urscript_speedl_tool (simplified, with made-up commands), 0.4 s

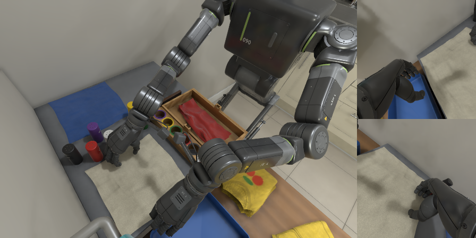R -129 581 286, -2 100 -1, -76 -2 -65, 49, tips 15 15 124, 21 79 125, 4 79 125, -13 80 122, -28 82 110. L 17 536 116, -3 100 2, 76 2 65, 50, tips 15 -15 124, 21 -79 125, 4 -79 125, -13 -79 122, -27 -81 109. Base. Camera 608, 6 78 62, 100 -8 0

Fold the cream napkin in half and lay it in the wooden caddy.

right: speedl(in_tool([-0.002, -0.001, 0.029, 0.00, 0.00, 0.00]), a=5)
right: rq_move(124)
right: set_thumb([0.000, 0.000, 0.000])
right: set_index([0.000, 0.000, 0.000])
right: set_middle([0.000, 0.000, 0.000])
right: set_ring([0.000, 0.000, 0.000])
right: set_little([0.000, 0.000, 0.000])
left: speedl(in_tool([0.000, 0.000, 0.000, 0.00, 0.00, 0.00]), a=5)
left: rq_move(123)
left: set_thumb([0.000, 0.000, 0.000])
left: set_index([0.000, 0.000, 0.000])
left: set_middle([0.000, 0.000, 0.000])
left: set_ring([0.000, 0.000, 0.000])
left: set_little([0.000, 0.000, 0.000])
set_base([0.000, 0.000, 0.000])
